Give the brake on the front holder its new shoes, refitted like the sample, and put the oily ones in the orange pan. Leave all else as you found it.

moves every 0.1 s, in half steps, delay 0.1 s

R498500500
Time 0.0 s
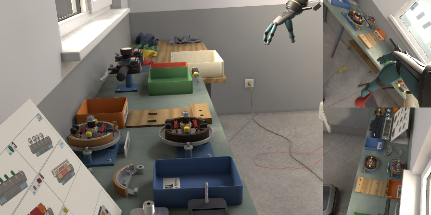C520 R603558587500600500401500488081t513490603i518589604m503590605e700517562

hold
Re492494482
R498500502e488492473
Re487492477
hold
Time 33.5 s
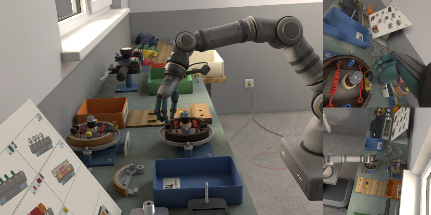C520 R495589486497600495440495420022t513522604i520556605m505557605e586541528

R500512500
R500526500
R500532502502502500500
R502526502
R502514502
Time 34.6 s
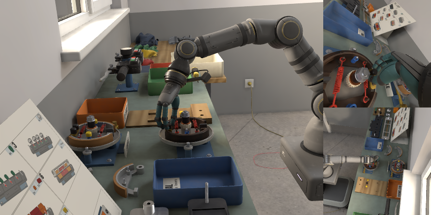C520 R496594486497600496440495420022t513522604i520556605m505557605e586541528

Rt500502500i500498500m500498500
Rt500504500i500495500m500496500
hold
Rt500504500i500495500m500496500
Rt500504500i500495500m500496500
Ri499500500m500496500
Rt500502499i499498499m500499499
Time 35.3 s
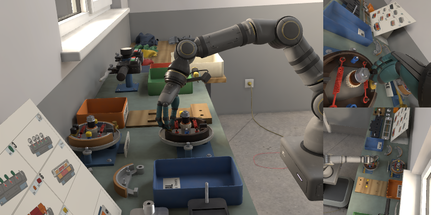C520 R495594486497600496440495420013t513526605i520552606m505551606e586541528

Rt501509497i499495498m500496498
Rt501516495i499491497m500494497
Rt501512496i499493498m500495498
R500498502i498493498m499494498
R500490502
R500484502
R500478502t501512496i499492497m500494497
R500474502t501514495i499491497m500493497
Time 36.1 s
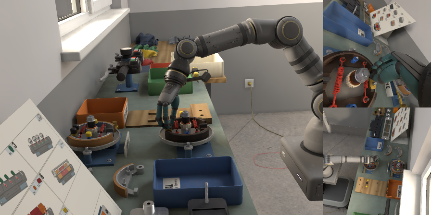C520 R496594486497600496440495420011t513528604i520551605m505551605e587541528

hold
R500494500t501511497i498494498m500496498
R500498500
Rm500495498
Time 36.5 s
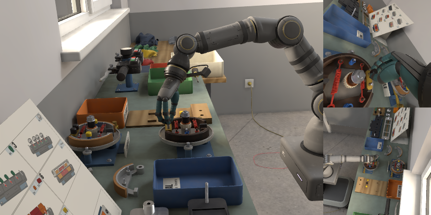C520 R495591487497600496439495421010t513528604i520550605m505550605e587541528

Rt500511496
hold
hold
R501490515500502500500t500509497i499494498m500496498
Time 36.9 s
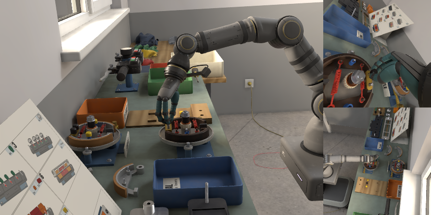C520 R496591486497600496440495421010t513528604i520550605m505550605e587541528

R505484532500506500500t500508498i500495499m500497499
R511488564498514500500t500507498
R517500590498520500500t500506498m500498499
R521512611498524500500i499496499
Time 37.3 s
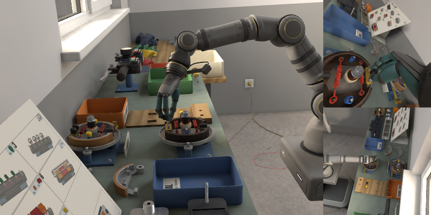C520 R496589491497600496437495423010t513527604i520550606m505551605e589540529

R523518620500526500500
R524522624500526500500t499506499
R524524624500528500500
R524526622500528500500t500505499
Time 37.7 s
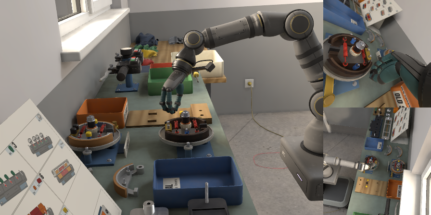C520 R500591511496600496426494433011t513527604i520550606m505551605e597536532

R522528622500528500500
R522532622500526498500
R522534622498526498500
R521536619498526500500m500498499
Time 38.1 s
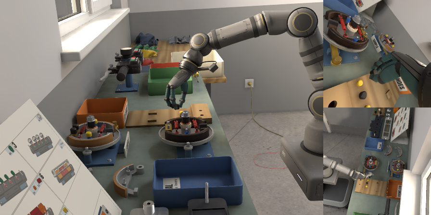C520 R504596532495600496416494446011t512527604i520550606m505551605e601535534

R521536611500524500500
R517536592500520500500
R514536569500516500500
R507532541e501510523
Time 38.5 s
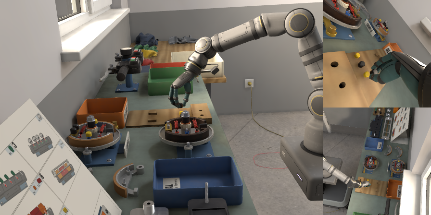C520 R507603552495600496409494459011t512527604i520550606m505551605e602536539

R504528517
R499518504
hold
hold
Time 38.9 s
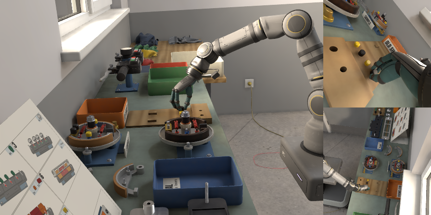C520 R508608557495600496407494463011t513527604i520550606m505551605e602538542

R500500500
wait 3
Rt500503499i499498499m500499500
Rt500501500i500499500m500499500
Rt500499500i500501500m500501500
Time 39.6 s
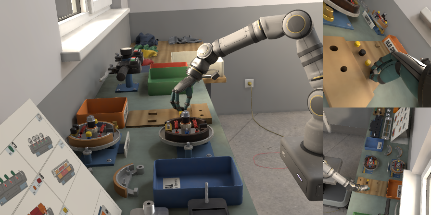C520 R508608557495600496407494463011t512527604i520550606m505551605e602538542

Rt500498500i500502500m500502500
Rt500498500i500503500m500503500
Rt500497500i500503500m500503500
Rt500496500i500503500m500503500
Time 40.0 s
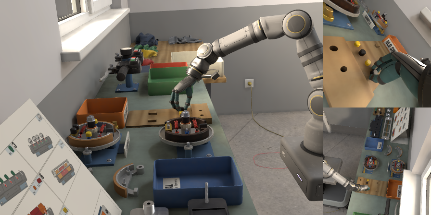C520 R508608557495600497407494463015t512525604i520552606m505553605e602538542

Rm500501500
hold
hold
R500492500
R500480500
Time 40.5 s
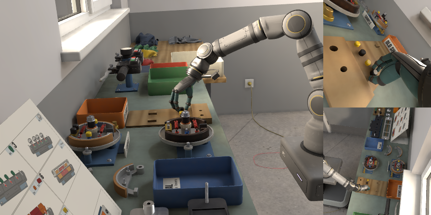C520 R508608557495600497407494463021t512522604i520555606m505555605e602538542

R500470500t501500500i500502500
R500470500t500501500m500501500
R498480500
R498490500t500501500
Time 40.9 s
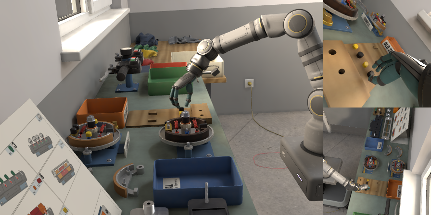C520 R508604557494600497407494463022t513521604i520556606m505555605e603537541

hold
R500498502
Rm501501500
hold
hold
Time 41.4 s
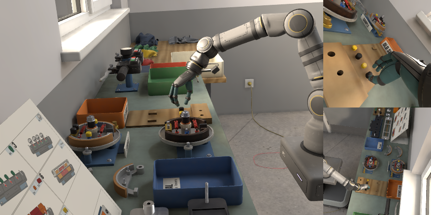C520 R508603557495600496407494463022t512522604i520557606m505556605e603537540

hold
Rt500497501i499504501m499497498
Rt500487502i498515502m499487489
Rt500476501i497526500m499481474
Rt500472498i494527497m500484463
Rt501478497m500494473
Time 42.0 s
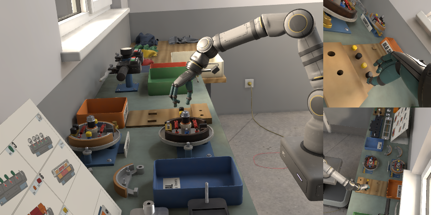C520 R508603557495600496407494463034t512511606i519571608m504544593e603537540

Ri496508497m501499483
hold
hold
R500494492t499502500i499493501
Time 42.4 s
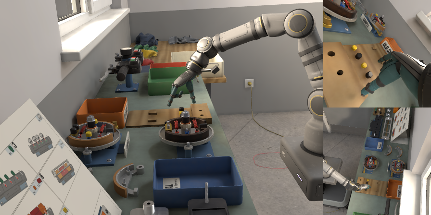C520 R508603557495600496407494463061t513490603i513588604m505537563e603537540

R501486484498502500500t499508501i499487501
R503480470497504497500t500513501i500484501
R503476458495506497500t500515501i500486501
R505474442493508496500t500513500i500487500
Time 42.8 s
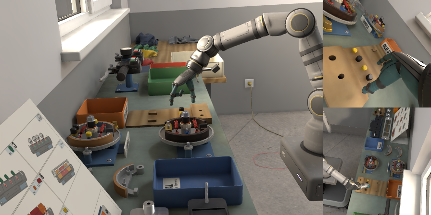C520 R509600554495600495407494464044t513499604i513574605m505537563e604535538

R507474432491510496500t500513500i500488500
R507474424491510496500t500513500i500488500
R507476422488510497500t500511500i500488500
R507478420488510497500t500509500i500495500
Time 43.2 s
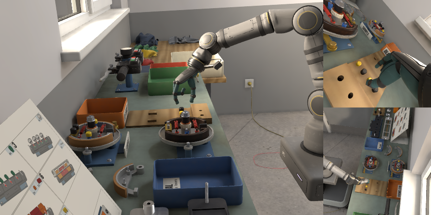C520 R510597543497600491405494469024t513512605i513561605m505537563e606533532

R507478420488512497500t500510500i500495500
R507478420489512495500t500501499i500496499m500500499
R507480422489512495500t500505499i501490498m500500497
R507482420488510497500t500503500i500499500m500500499
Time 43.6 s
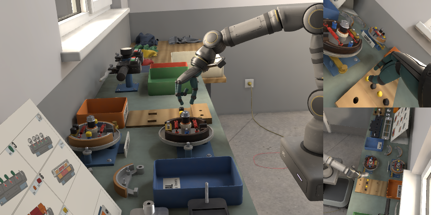C520 R511593529498599485403494477010t513523605i513554605m505537563e610531525

R507484420488510497500t500502500i500499500
R507484420488510497500t500506499i500497499m500500499
R507484420488512497500t500499500i500502500m500500501
R507486422488512497500t500503500i500499500
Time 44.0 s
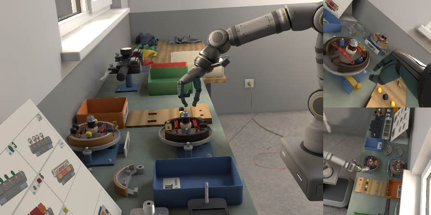C520 R513589513498597477401495484004t513526604i513549604m505537561e615530518

R508490424490510498500t500499501i500504501
R507494432490508500500i500503501
R507498442492508500500
R503502458
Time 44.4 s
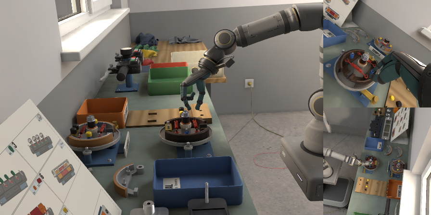C520 R514588501498596472401495490005t513526604i513551605m505537562e618530515

R502508472496504499500
R499512485
R499512496
hold
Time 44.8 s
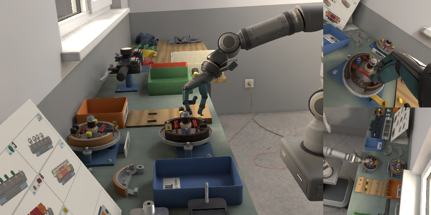C520 R515589495497595470400495493006t513526605i513553605m505537562e619530514

hold
hold
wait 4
R500516500
R498530500498500500500
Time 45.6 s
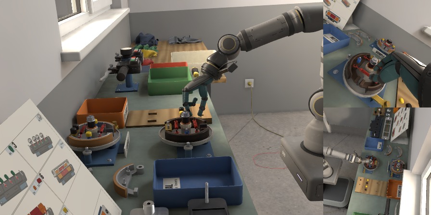C520 R515590494497595469400495493006t513526605i513553605m505537562e618530514

R498536502
R498528502
R500516502
hold
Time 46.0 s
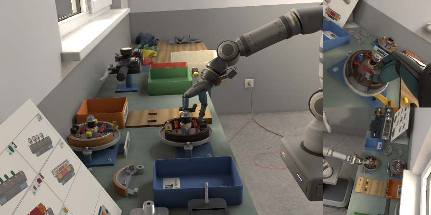C520 R515595494497595469400495493006t513526605i513553606m505537562e617530515

hold
hold
Rt500504500i500497500
Rt500506500i500495500
Ri500494500
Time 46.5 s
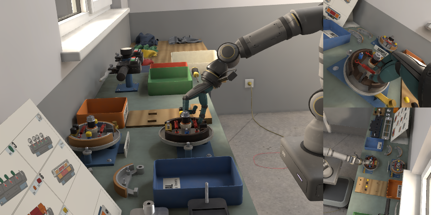C520 R515596494497595469400495493006t513526605i513552606m505537562e617530515

Rt500505500i501494500
Rt500503499i501497499
Rt500507497i501493497m500500498
Rt500509496i501491496m500500497
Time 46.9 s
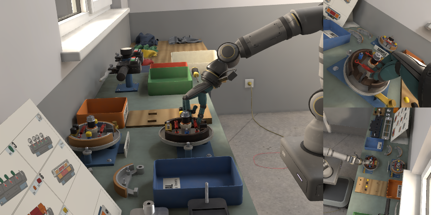C520 R515595494497595469400495493000t513530605i514549606m505537562e617530515

R498488500500498500500i501492497
R498474502t501509497i502491497m500500497
R500462502
R499456504i501491497m500500497
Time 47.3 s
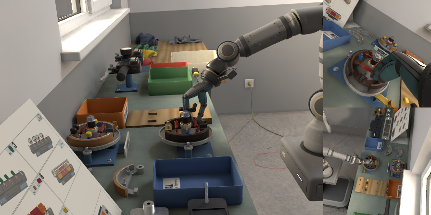C520 R515594494497595469400495493000t513530604i514548605m505537559e617530515

R495448515
R488444534500502498500
R480458565498504498500m500500498
R474482592498504498500
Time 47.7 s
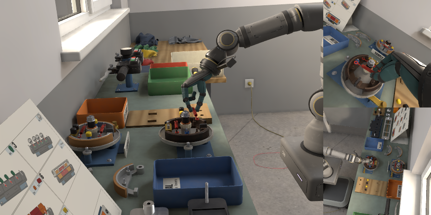C520 R514585497497595469400495493000t513530604i513548605m505537557e618530514

R468510610499504496500
R467530614501504496500m500500498
R467542612501506496500
R468548610e455516564
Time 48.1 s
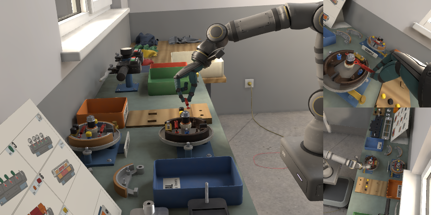C520 R509585513499595468400497495000t513530604i513548605m506537555e612531521

R468554608500504498500
R469558606500504498500
R470562600500506498500
R472562592
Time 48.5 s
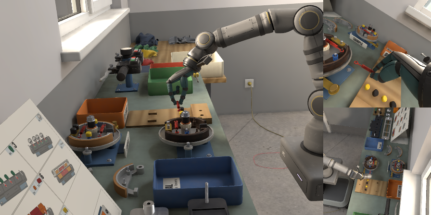C520 R503594532500595469400499498000t513530604i513548605m506537554e604534533

R478558573500504498500
R484550554
R492540529
R497530514
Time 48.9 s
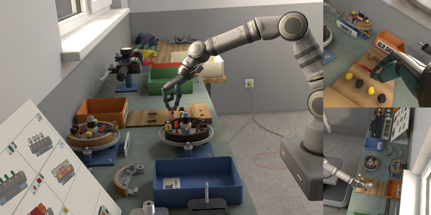C520 R499604546500595468400500500000t513530604i513548605m506537554e597539542

R499520504
hold
hold
hold
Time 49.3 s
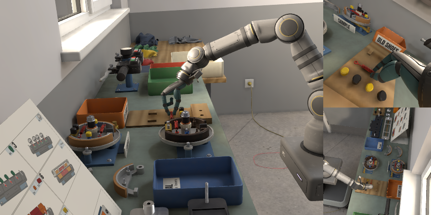C520 R499608548500595469400500500000t513530604i513548605m506537554e596541543

hold
hold
hold
R500500498
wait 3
Rt501507498i501493498m500501499
Rt500502499i500498499m500500499
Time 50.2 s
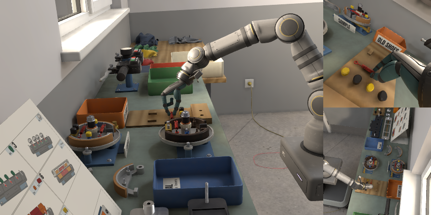C520 R499608548500595469400500500000t513531604i513548605m506537554e596541543

Rt500499500i500501500m500499500
Rt500499500i500501500m500499501
Rt500498500i500502500
Rt500497500i500502500
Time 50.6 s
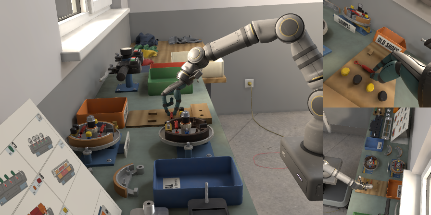C520 R499608547500595469400500500001t513529604i513549606m506537553e596541543

Ri499502500
Ri499502500
R498498500t500498500
R498486500
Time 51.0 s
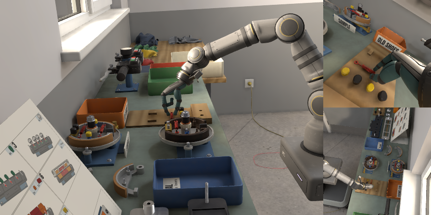C520 R499608547500595469400500500005t512527604i513551605m506537554e596541543

R499472496i500501500m500500501
R501456467500500502500t501500500m500499503
R502446433499498504500m500500506
R504444398500496508500
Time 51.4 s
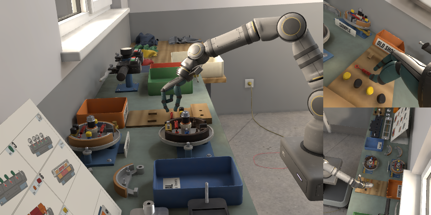C520 R499603545499595469400500500006t513526604i513553605m506536556e597540542

R506448380500494510500m500500503
R506454370500494510500m500500502
R506458368500494510500m500500502
R505462366500494510500
